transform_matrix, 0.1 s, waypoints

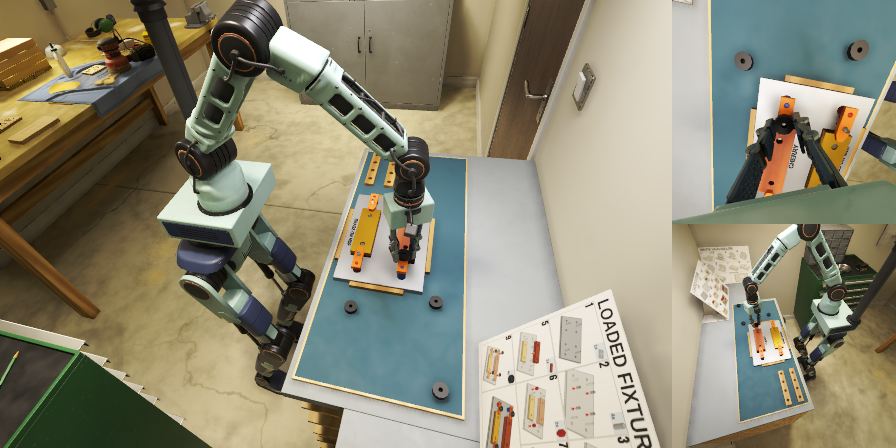R 517 -35 91, 0 0 -100, -90 -43 0, 30. Base. Camera 549 -608 786, -23 66 -72, 96 25 -8
matrix: 0.432 -0.902 0.002 0.517 -0.902 -0.432 0.004 -0.035 -0.003 -0.004 -1.000 0.091; gripper: 0.030
base: 0.000 0.000 0.000

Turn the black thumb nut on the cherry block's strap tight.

matrix: -0.280 -0.960 -0.006 0.517 -0.960 0.280 -0.001 -0.035 0.003 0.006 -1.000 0.091; gripper: 0.025
